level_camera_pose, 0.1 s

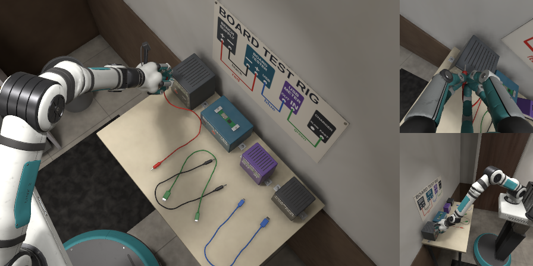R -119 1199 710, 53 73 43, 44 20 -88, 8, tips 0 -12 145, 10 -4 144, 6 8 144, -6 13 146, -13 -8 145. Base. Camera 1369, -1 92 39, 100 1 0
R470800428553573543544520412008t500500500i500500500m500500500r500500500l500500500 B500500500

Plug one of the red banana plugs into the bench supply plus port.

R474801430553573543543521412000t500502499i497501498m498497498r502492496l506505497
